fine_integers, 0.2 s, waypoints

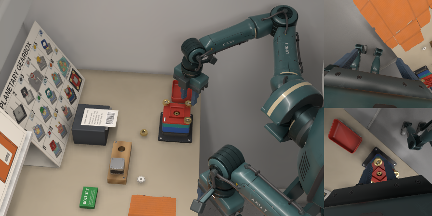R 153 -544 113, 0 0 -100, -26 96 0, 33. L 410 -73 246, 0 0 -100, 0 -100 0, 110. Base. Camera 877 372 1268, -39 -58 -72, -84 54 2
15282,-54375,11270,4152,-31094,69,3307,40996,-7326,24648,31414,15,-16,11000,0,0,0

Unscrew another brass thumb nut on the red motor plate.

15224,-54456,10870,4016,-31112,68,3307,40989,-7328,24647,31415,15,-11,11000,-21,7,-1
